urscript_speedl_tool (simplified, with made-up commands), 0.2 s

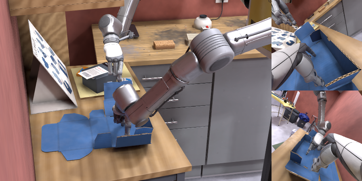R -74 760 1503, 3 97 -24, 13 -24 -96, 18, tips 16 29 122, 17 79 123, 7 47 80, -11 43 72. L -45 895 1346, -1 100 0, 22 1 -98, 63, tips 10 3 134, 16 -104 136, 7 -48 70, -11 -46 61. Base. Camera 911, 0 47 88, 100 1 0

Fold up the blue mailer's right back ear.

right: speedl(in_tool([-0.114, -0.030, -0.007, 0.00, -0.09, 0.31]), a=5)
right: rq_move(199)
right: set_thumb([-0.005, -0.020, -0.001])
right: set_index([0.000, 0.000, 0.000])
right: set_middle([0.000, 0.000, 0.000])
right: set_ring([0.000, 0.000, 0.000])
left: speedl(in_tool([0.000, 0.000, 0.000, 0.00, 0.00, 0.00]), a=5)
left: rq_move(137)
left: set_thumb([0.000, 0.000, 0.000])
left: set_index([0.002, -0.005, 0.001])
left: set_middle([0.000, 0.005, 0.011])
left: set_ring([0.000, 0.001, 0.006])
set_base([0.000, 0.000, 0.00])
